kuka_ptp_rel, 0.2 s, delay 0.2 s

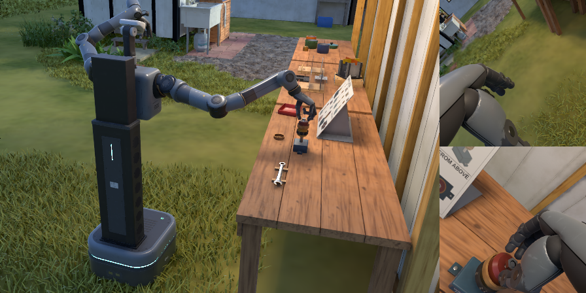R joints -39 72 66 70 49 -80 30, 158 -889 1021, -1 -1 -100, 17 -99 1, 27, tips 17 25 124, 26 69 125, 6 68 124, -13 40 67. L joints 98 70 -50 101 85 -98 52, 580 185 1252, 0 0 -100, -100 -1 0, 96, tips 17 13 122, 29 -106 123, 6 -107 125, -18 -107 121. Torso joints 569. Base. Camera -1840 -1072 1719, 87 27 -41, 31 -95 4

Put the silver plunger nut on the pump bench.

R: PTP_REL {A1 -0.08, A2 -0.14, A3 0.34, A4 0.14, A5 -0.01, A6 -0.11, A7 -0.11}
R: GRIP(20.7)
R: SET_thumb({thumb_x 0.1, thumb_y 4.2, thumb_z 0.0})
R: SET_index({index_x -0.4, index_y -4.3, index_z 0.3})
R: SET_middle({middle_x 0.0, middle_y -3.9, middle_z 0.0})
L: PTP_REL {A1 0.01, A2 0.32, A3 0.21, A4 0.42, A5 0.19, A6 -0.10, A7 0.16}
